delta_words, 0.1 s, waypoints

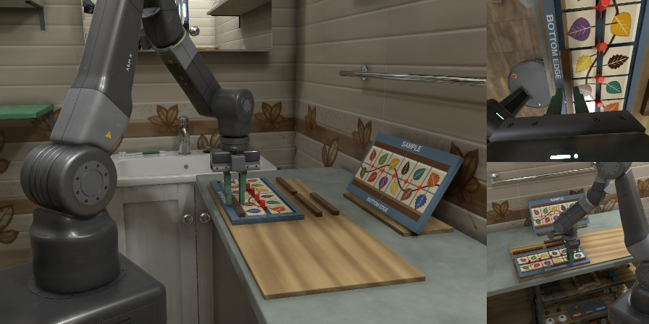R -22 324 1046, 0 100 0, 98 0 21, 21. Base. Camera 1215, 0 22 98, 100 1 0

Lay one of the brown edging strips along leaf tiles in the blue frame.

R right 1 down 3 ccw 1 open 1 B500500500
